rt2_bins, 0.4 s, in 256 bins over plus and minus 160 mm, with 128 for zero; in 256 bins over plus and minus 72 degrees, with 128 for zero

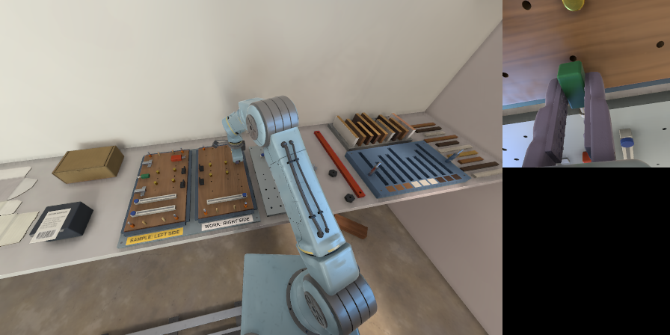R 596 273 46, 0 1 -100, 98 21 1, 14. Base. Head 2 49. Camera 17 187 656, 65 2 -76, 3 -100 0

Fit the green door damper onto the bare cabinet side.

0 127 128 125 128 128 128 255 128 128 128 128 128
